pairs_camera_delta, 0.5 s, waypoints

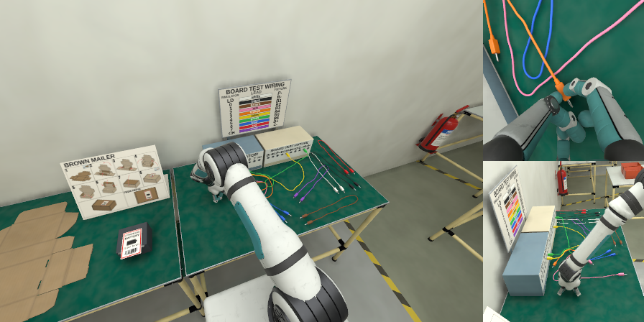R -83 171 1078, 44 46 77, -82 55 15, 39, tips 0 28 99, 11 -2 143, 16 22 109, -16 22 108, -10 -2 142. Base. Camera 1731, 0 -73 -68

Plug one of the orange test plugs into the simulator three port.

position x=+0 y=+4 z=+3 rotation rx=-0.1 ry=-0.1 rz=+0.0 thumb thumb_x=+0 thumb_y=+0 thumb_z=+0 index index_x=-13 index_y=+2 index_z=-8 middle middle_x=+0 middle_y=+0 middle_z=+0 ring ring_x=+1 ring_y=+0 ring_z=+0 little little_x=+10 little_y=+2 little_z=-7 | base forward=+0 left=+0 turn_left=+0.0
